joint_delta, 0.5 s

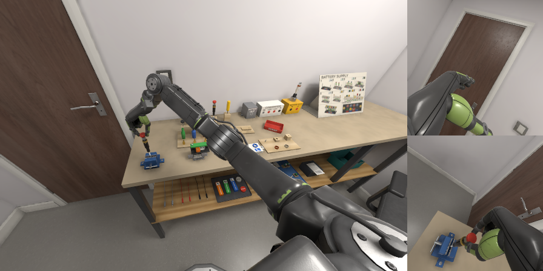R joints 77 3 -39 53 67 -86 -33, 612 15 1036, 1 1 -100, 34 94 1, 9, tips 18 29 125, 15 61 126, 7 45 69, -10 41 62, -21 41 56. L joints 42 72 10 142 49 -69 113, 413 274 1334, 78 -61 -16, -62 -68 -40, 96, tips 15 12 123, 21 -106 124, 4 -106 125, -13 -107 122, -28 -104 102. Torso joints 408. Base. Head -25 39. Camera 101 -33 1388, 70 -32 -63, -42 -91 0

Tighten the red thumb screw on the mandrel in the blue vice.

R500500500500500500501501t485501500i514500500m500500500r500500500l500500499 B500500500
